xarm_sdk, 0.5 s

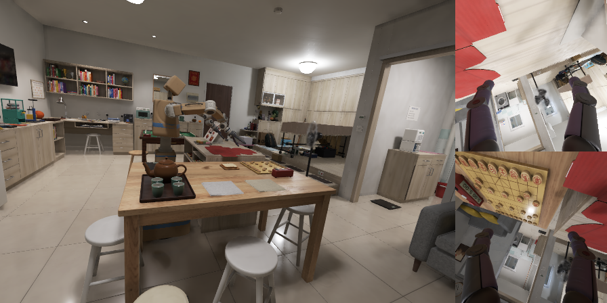R 636 -325 127, 71 -25 -66, 4 95 -32, 126, tips 0 -74 146, 0 74 147. L 658 254 128, 76 18 -62, 4 94 33, 126, tips 0 75 146, 0 -74 147. Base. Camera -135 -1860 386, 38 90 -19, 92 -37 9
right.set_servo_cartesian([636.0, -324.9, 127.1, -153.8, 43.1, -163.8])
right.set_gripper_position(850)
right.move_thumb(0.0, -74.4, 146.1)
right.move_index(0.0, 73.7, 146.7)
left.set_servo_cartesian([658.3, 254.5, 128.0, 152.2, 45.2, 157.1])
left.set_gripper_position(850)
left.move_thumb(0.0, 74.5, 146.0)
left.move_index(0.0, -74.0, 146.6)
base.move(0.0, 0.0, 0.0)

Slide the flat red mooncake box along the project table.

right.set_servo_cartesian([645.4, -318.2, 72.3, -153.5, 43.7, -163.2])
right.set_gripper_position(678)
right.move_thumb(0.0, -57.2, 150.2)
right.move_index(0.0, 49.4, 152.3)
left.set_servo_cartesian([666.7, 248.5, 73.1, 152.0, 45.8, 156.9])
left.set_gripper_position(681)
left.move_thumb(0.0, 58.2, 150.5)
left.move_index(0.0, -49.1, 152.4)
